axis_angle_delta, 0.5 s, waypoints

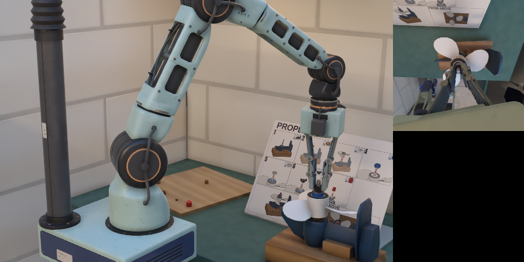R 440 -212 220, 0 1 -100, 26 -97 -1, 17. Base. Camera -878 -900 744, 75 61 -26, 63 -78 0

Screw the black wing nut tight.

position: 0.0 0.0 0.0; rotation: -0.01 0.01 -1.00 59.7; gripper: 0.9
base: 0.0 0.0 0.0
